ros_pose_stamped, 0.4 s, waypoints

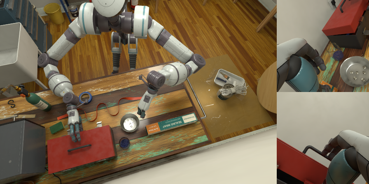R 873 -157 186, 74 26 -62, 58 21 79, 95, tips 21 0 153, 30 115 155, 5 115 155. L 684 254 241, 6 3 -100, -94 34 -5, 39, tips 21 -28 153, 30 -88 154, 6 -88 155. Base. Camera 1024 243 1192, -44 -4 -90, -9 100 0
right_pose: {position: {x: 0.8731, y: -0.1566, z: 0.1861}, orientation: {x: 0.518, y: 0.735, z: 0.356, w: 0.253}}
right_gripper: {position: 0.0952}
right_thumb: {thumb_x: 0.0213, thumb_y: -0.0003, thumb_z: 0.1534}
right_index: {index_x: 0.0301, index_y: 0.1155, index_z: 0.1545}
right_middle: {middle_x: 0.0054, middle_y: 0.1152, middle_z: 0.1545}
left_pose: {position: {x: 0.6839, y: 0.2542, z: 0.2408}, orientation: {x: -0.573, y: 0.819, z: -0.007, w: 0.032}}
left_gripper: {position: 0.0393}
left_thumb: {thumb_x: 0.0209, thumb_y: -0.0283, thumb_z: 0.1530}
left_index: {index_x: 0.0297, index_y: -0.0882, index_z: 0.1544}
left_middle: {middle_x: 0.0060, middle_y: -0.0879, middle_z: 0.1546}
base: {forward: 0.0000, left: 0.0000, turn_left: 0.000}

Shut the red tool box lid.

right_pose: {position: {x: 0.8723, y: -0.1572, z: 0.1725}, orientation: {x: 0.519, y: 0.735, z: 0.355, w: 0.253}}
right_gripper: {position: 0.0802}
right_thumb: {thumb_x: 0.0211, thumb_y: 0.0042, thumb_z: 0.1540}
right_index: {index_x: 0.0301, index_y: 0.1153, index_z: 0.1545}
right_middle: {middle_x: 0.0054, middle_y: 0.1154, middle_z: 0.1546}
left_pose: {position: {x: 0.6837, y: 0.2543, z: 0.2410}, orientation: {x: -0.573, y: 0.819, z: -0.007, w: 0.032}}
left_gripper: {position: 0.0391}
left_thumb: {thumb_x: 0.0211, thumb_y: -0.0281, thumb_z: 0.1531}
base: {forward: -0.0001, left: 0.0000, turn_left: 0.000}
